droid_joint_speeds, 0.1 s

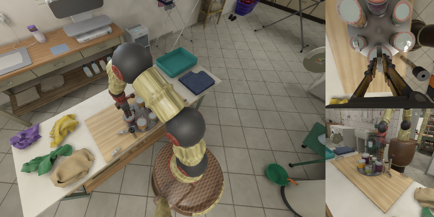R joints -9 20 33 95 0 32 -83, 562 86 161, -1 0 -100, -100 -4 1, 17. Torso joints 327. Camera 33 152 1003, 42 -31 -85, -59 -80 0

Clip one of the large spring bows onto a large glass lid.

[0.00, 0.07, 0.02, -0.04, 0.00, -0.03, 0.00, 0.94, -0.001]
